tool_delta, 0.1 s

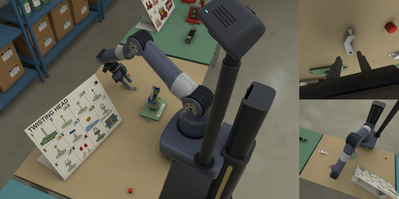R -117 1104 1170, 56 82 -7, 11 1 99, 42. Base. Camera 1152, 0 73 69, 100 0 0

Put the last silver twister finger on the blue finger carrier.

R501500503 B500500500
